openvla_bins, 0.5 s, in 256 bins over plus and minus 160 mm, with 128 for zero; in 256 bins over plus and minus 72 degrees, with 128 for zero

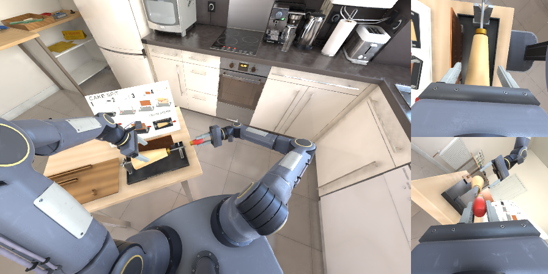R -36 21 748, -94 27 -20, -15 -88 -46, 29. L -280 66 661, 33 47 82, 33 76 -56, 85. Base. Camera 1474, 0 -59 -81

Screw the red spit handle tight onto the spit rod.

126 132 133 128 128 128 52 128 128 128 128 128 128 197 128 128 128
